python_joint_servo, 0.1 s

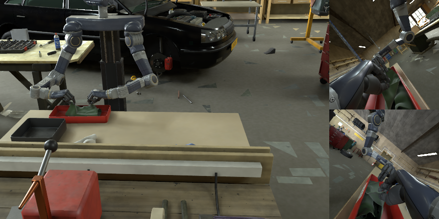R joints 61 33 -60 71 105 -99 -93, 411 -155 909, -5 64 -76, -5 76 64, 0, tips 15 36 125, 24 49 125, 6 49 126, -10 40 66, -21 39 59. L joints 43 28 -70 82 101 -69 -83, 402 -43 910, -5 -64 -77, 6 77 -64, 0, tips 16 -39 125, 24 -48 125, 6 -48 126, -10 -40 66, -21 -39 60. Torso joints 619. Base. Camera 2271 531 1744, -90 -5 -43, -5 100 -1
right.servo_j([1.059, 0.569, -1.043, 1.244, 1.825, -1.736, -1.621])
right.gripper.move(0.000)
right.move_thumb(0.015, 0.036, 0.125)
right.move_index(0.024, 0.049, 0.125)
right.move_middle(0.006, 0.049, 0.126)
right.move_ring(-0.010, 0.040, 0.066)
right.move_little(-0.021, 0.039, 0.059)
left.servo_j([0.746, 0.488, -1.230, 1.427, 1.770, -1.203, -1.453])
left.gripper.move(0.000)
left.move_thumb(0.016, -0.039, 0.125)
left.move_index(0.024, -0.048, 0.125)
left.move_middle(0.006, -0.048, 0.126)
left.move_ring(-0.010, -0.040, 0.066)
left.move_little(-0.021, -0.039, 0.060)
torso.move(0.619)
base.move(0.000, 0.000, 0.000)

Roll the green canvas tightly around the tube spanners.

right.servo_j([1.060, 0.571, -1.041, 1.235, 1.824, -1.741, -1.629])
right.move_thumb(0.015, 0.044, 0.123)
right.move_index(0.024, 0.047, 0.124)
right.move_middle(0.006, 0.045, 0.125)
right.move_little(-0.022, 0.039, 0.059)
left.servo_j([0.756, 0.483, -1.231, 1.426, 1.769, -1.211, -1.459])
left.move_thumb(0.015, -0.046, 0.124)
left.move_middle(0.006, -0.047, 0.126)
left.move_little(-0.021, -0.039, 0.059)
